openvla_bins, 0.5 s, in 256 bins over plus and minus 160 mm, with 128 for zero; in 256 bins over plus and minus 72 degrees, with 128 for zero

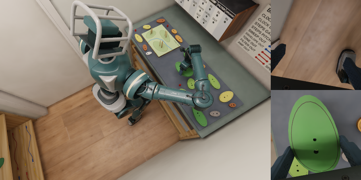R 351 -144 945, 10 38 92, 75 -63 19, 84. L -247 -175 1649, 8 37 92, 70 64 -32, 110. Base. Camera 1773, -8 -38 -92

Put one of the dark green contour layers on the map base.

48 50 167 127 126 124 170 128 128 128 128 128 128 255 128 128 128
